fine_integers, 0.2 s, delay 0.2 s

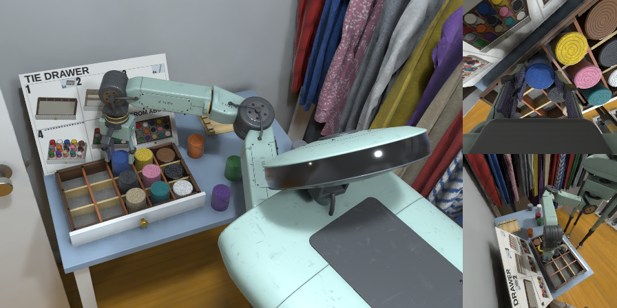R 756 84 92, 0 0 -100, -78 -63 0, 52. Base. Camera -74 469 1056, 49 -50 -72, -61 -78 12
75569,8402,9232,28343,-13475,-40,5235,0,0,0

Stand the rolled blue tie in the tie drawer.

75545,8396,7589,28351,-13497,-24,4432,17,2,0
